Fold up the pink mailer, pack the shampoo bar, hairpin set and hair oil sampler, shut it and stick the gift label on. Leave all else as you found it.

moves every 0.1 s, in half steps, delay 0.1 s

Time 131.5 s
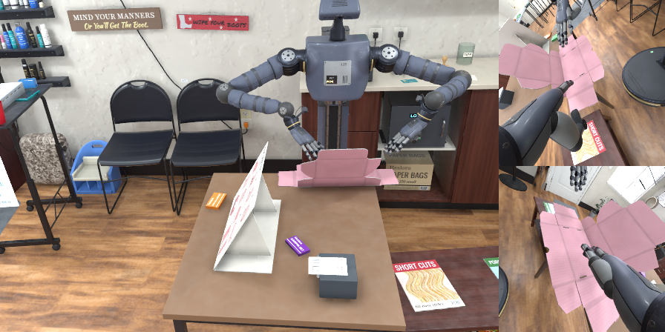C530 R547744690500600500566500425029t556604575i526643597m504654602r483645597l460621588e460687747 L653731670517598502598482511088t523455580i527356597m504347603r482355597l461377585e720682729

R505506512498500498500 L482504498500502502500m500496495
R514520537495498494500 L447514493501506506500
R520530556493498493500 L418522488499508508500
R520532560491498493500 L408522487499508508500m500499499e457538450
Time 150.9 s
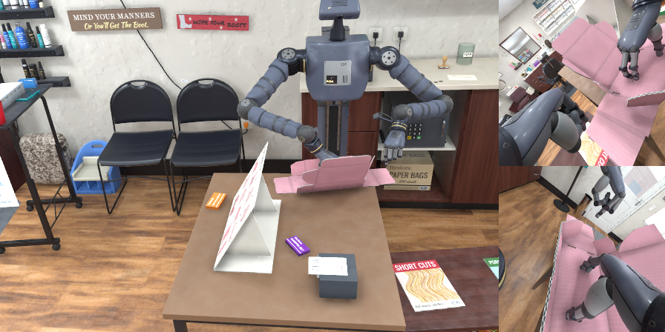C530 R570755662500600499595499468084t514497625i523595626m506597625r490541563l479540557e485696716 L627740657490598481546521586000t521456580i517452625m507456575r490460566l478461560e707712734

R509516505502512502500t501503500m501499500
R515516505502518500500t501508501i500497501m500497501r500500499l500501499
R520516504502520502500t502507501i500498500m500499501r500500497l500500498
R520516502502520502500t502506501i500501500m500501501l500500498
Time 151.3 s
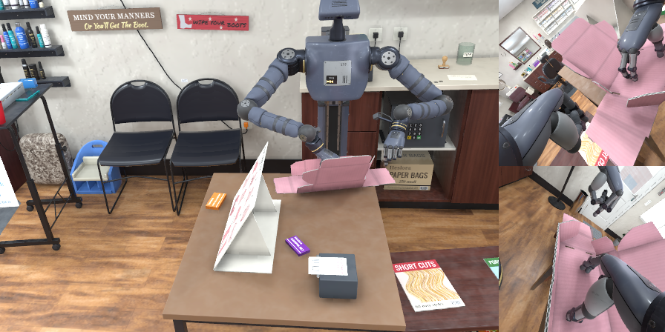C530 R572755663501600499591498459081t512497624i523592626m506594625r490541563l479540557e485697716 L627740657490598481546521586000t521456580i517452625m507456575r490460566l478461560e707712734

R518518502504518502500t502502500r500501498l500501498e512506495
R512518501502512502500t502501500i501507499l500501500
Rt503501500i501507499m500502500r500500501
Rt503501501l500499502
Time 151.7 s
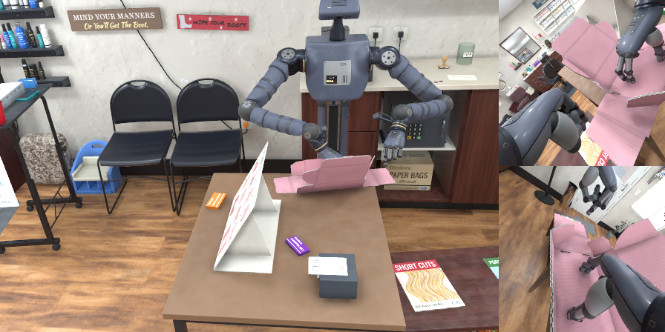C530 R575755663501600499586498450081t512497624i524593626m506593625r490541561l478540555e486697716 L627740657490598481546521586000t521456580i517452625m507456575r490460566l478461560e707712734

Rr500499502 L500502498
R498514504t503502501 L498504502
R498500504r500500502l501500501 L495514531498496500500
R498484502t503501500 L492528563496492502500
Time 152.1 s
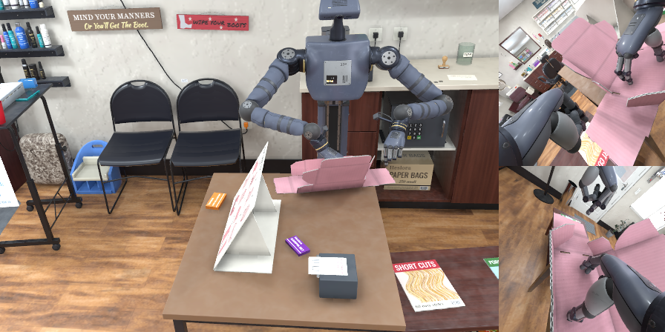C530 R575755663500600499586499450082t512497624i524596625m506593625r491540563l478539557e486697716 L627741658490598481546521586000t521456580i517452625m507456575r490460566l478461560e707713737

R492482497502494500500 L490532581494488503500
R481488494500488500500t501499500i500501500m500501500r499500502l500500502 L488532584494488503500
R473496491500488502500 L487540578494488503500
R473498489500488500500t500499500r500500502 L489548569494490501500
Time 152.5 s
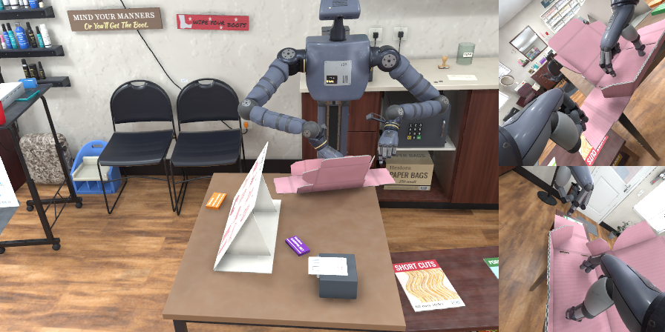C530 R573752662500600500589500454084t515498625i524596625m506596626r490540565l479539558e485695716 L624748675490597476538526589000t521456580i517452625m507456575r490460566l478461560e706719753

R475498488500486500500 L494552545496494500500e491514555
R475498490500486500500 L500550516
R479498490500490500500 L501534490
R483498492500492500500 L501512472
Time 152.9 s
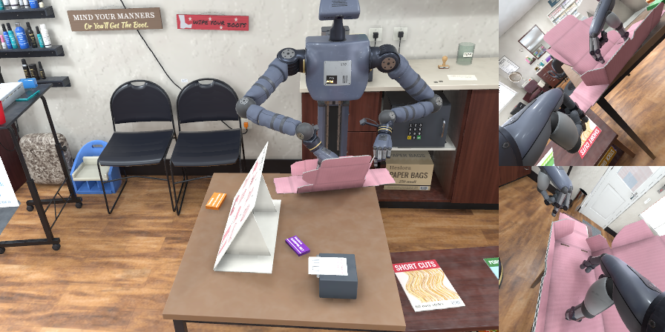C530 R567752660500600500593500463084t515497625i524597625m506597626r490540566l479539559e483693716 L623758683490596474534528590000t521456580i517452625m507456575r490460566l478461560e705721761

L504500459
R498500498 L510500455
L512500457
L508500461
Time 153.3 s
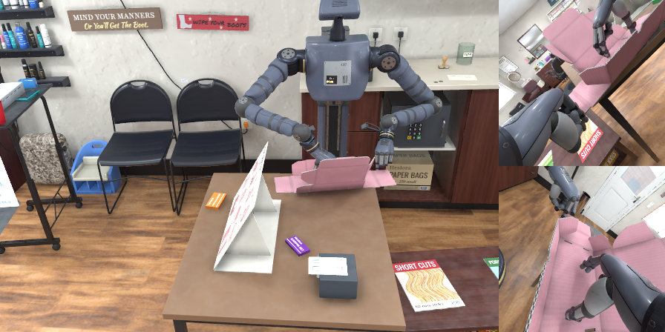C530 R565751659500600500594500466084t515497625i524597625m506597626r490540566l479539559e483693717 L625759674490596474534528590000t521456580i517452625m507456575r490460566l478461560e704721755

L505500473
L501500490
L499498508
L496490520500498500500
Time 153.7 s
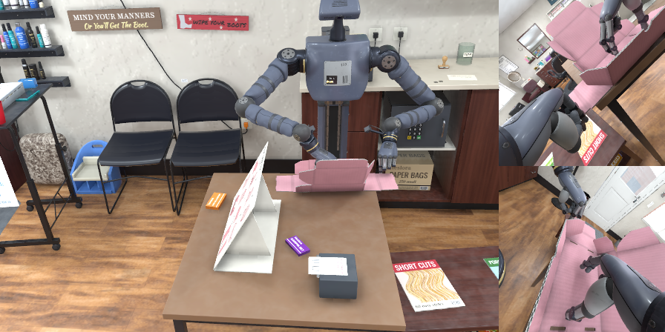C530 R565751659500600500594500466084t515497625i524597625m506597626r490540566l479539559e483693717 L625759670490596474534528590000t521456580i517452625m507456575r490460566l478461560e704721753

L488464519500488500500
L477440514500476500500
L483454508500480500500
L492484503
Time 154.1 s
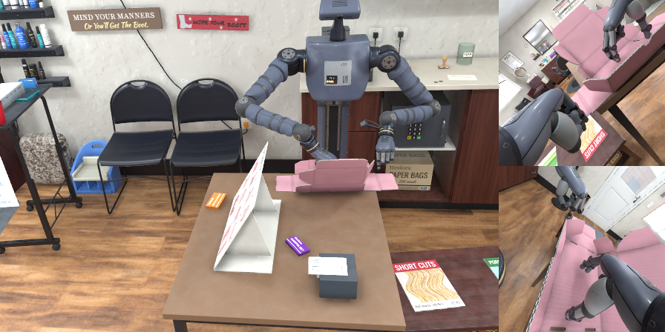C530 R565751659500600500594500466084t515497625i524597625m506597626r490540566l479539559e483693716 L622750673493596473524528593000t521456580i517452625m507456575r490460566l478461560e698727753

hold
hold
hold
hold
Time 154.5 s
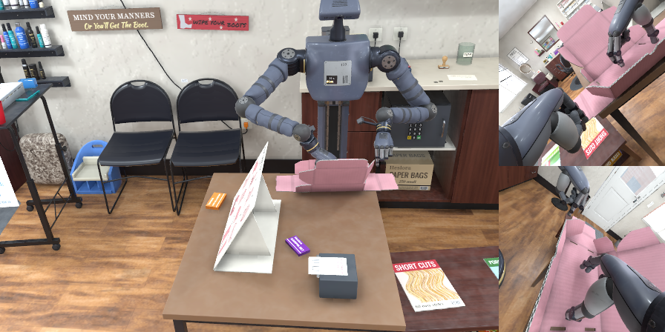C530 R565751659500600500594500466084t515497625i524597625m506597626r490540566l479539559e483693716 L622749674493596473523528593000t521456580i517452625m507456575r490460566l478461560e697727753

R498500500 L500498500
L500496502
hold
R500502502
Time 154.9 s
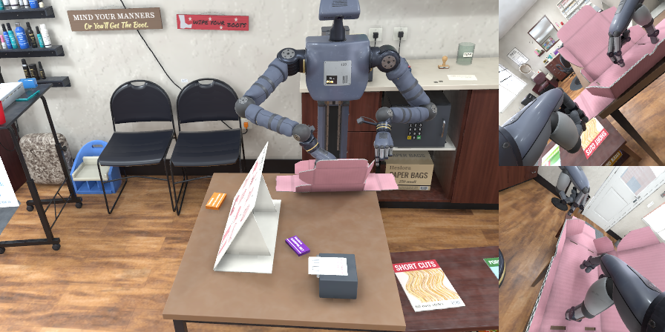C530 R565751659500600500594500466084t515497625i524597625m506597626r490540566l479539559e483693717 L622749674494596473523528593000t521456580i517452625m507456575r490460566l478461560e697727753

hold
R498500500
R500502498500498500500 L496500496500496500500
R501516494 L482496482498486500500
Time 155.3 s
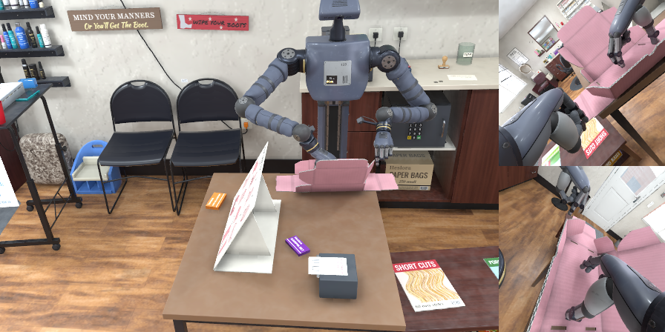C530 R565752659500600500594500466084t515497625i524597625m506597626r490540566l479539559e483693717 L622749674494596473523528593000t521456580i517452625m507456575r490460566l478461560e696728753

R503528492500496500500 L467492469496478500500
R502532496 L452492464496478500500e416542468
R498528498 L446494465496482500500e418534464
L451498467
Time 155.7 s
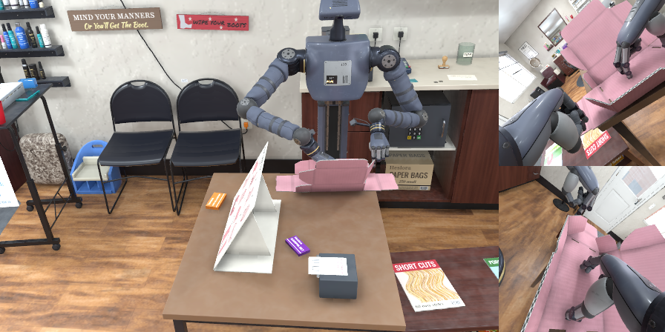C530 R566755658501600499595499468084t515496624i524597625m507595625r490540566l479539559e485695716 L614747667497595470509530595000t521456580i517452625m507456575r490460566l478461560e679736747

Rm499503501 L457500468
R494528501m499504501 L455502470
Rt500502500m499505501 L455502474
L472502485500500500500i500501500
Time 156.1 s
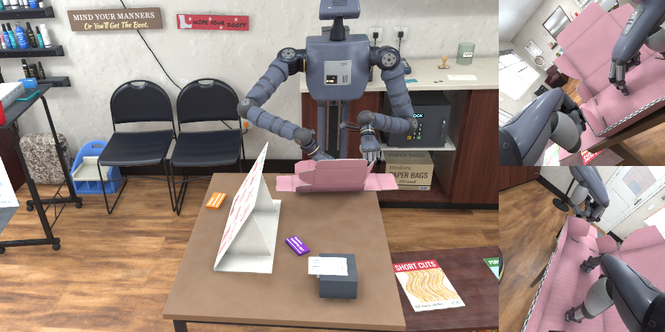C530 R566755657501600498595499468085t515495624i524597625m507594624r490540566l479539559e485695716 L604747661498595469506531595000t521456580i517452625m507456575r490460566l478461560e668739740

Rt500503500m499506501
hold
Rt500503501m499507502
hold
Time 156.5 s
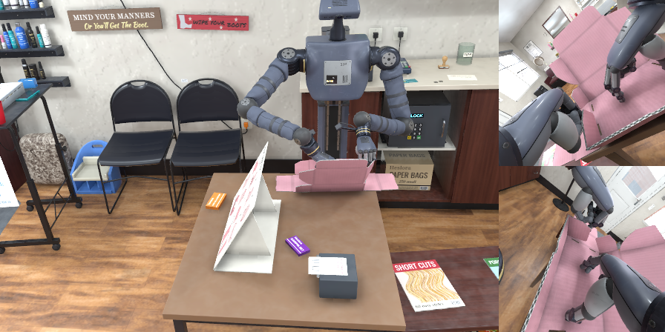C530 R566755658501600498595499468085t515495624i524597625m507594624r490540566l479539559e485695716 L602747661498595469506531595000t521456580i518453624m507456575r490460566l478461560e667739740

Rt500504501m498508502
L499504494
Rm498509501 L501506492
R496528500
